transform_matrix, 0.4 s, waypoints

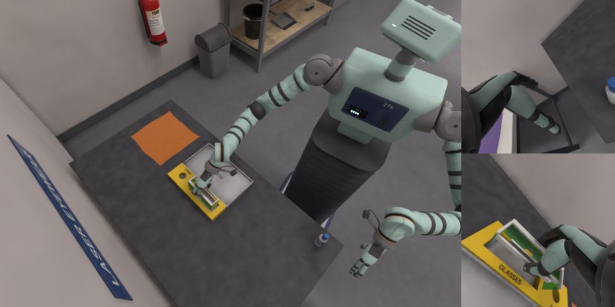R 566 -419 85, 11 -6 -99, 97 -21 12, 39, tips 13 13 104, 17 64 105, 3 65 105. L 499 195 158, 0 0 -100, -100 1 0, 81, tips 13 10 103, 18 -89 104, 3 -90 105. Base. Camera 890 -89 1083, -46 -28 -84, -55 83 2
right matrix: 0.212 0.971 0.107 0.566 0.977 -0.207 -0.056 -0.419 -0.033 0.116 -0.993 0.085; gripper: 0.039; thumb: 0.013 0.013 0.104; index: 0.017 0.064 0.105; middle: 0.003 0.065 0.105
left matrix: -0.010 -1.000 0.004 0.499 -1.000 0.010 -0.001 0.195 0.001 -0.004 -1.000 0.158; gripper: 0.081; thumb: 0.013 0.010 0.103; index: 0.018 -0.089 0.104; middle: 0.003 -0.090 0.105
base: 0.000 0.000 0.000

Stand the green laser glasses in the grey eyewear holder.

right matrix: 0.213 0.969 0.123 0.566 0.977 -0.208 -0.052 -0.418 -0.025 0.131 -0.991 0.082; gripper: 0.024; thumb: 0.014 0.033 0.100; index: 0.017 0.052 0.103; middle: 0.004 0.057 0.103
left matrix: -0.010 -1.000 0.004 0.499 -1.000 0.010 -0.002 0.196 0.002 -0.004 -1.000 0.158
